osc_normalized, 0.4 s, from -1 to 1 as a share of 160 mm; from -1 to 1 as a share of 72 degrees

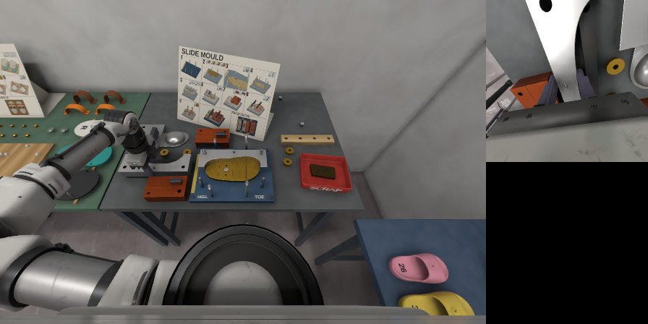R 638 330 22, 0 0 -100, 100 -1 0, 36. Base. Head 0 54. Camera 243 0 611, 58 0 -81, 0 -100 0

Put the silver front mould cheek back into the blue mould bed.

[0.004, -0.003, 0.109, 0.000, 0.000, 0.000, 1.00, 0.000, 0.000, 0.000, 0.000, 0.000]
